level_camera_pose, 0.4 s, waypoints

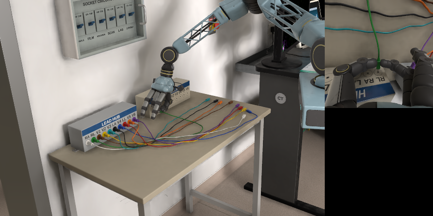R -58 763 1793, -23 96 -18, -54 -28 -80, 5, tips 0 -16 158, 30 94 177, 0 13 160, -30 93 176. Base. Camera 799, -2 38 92, 100 6 0
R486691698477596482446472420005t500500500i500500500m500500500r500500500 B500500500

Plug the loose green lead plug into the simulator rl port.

R485691699477596482446472420000t500507496m500490495
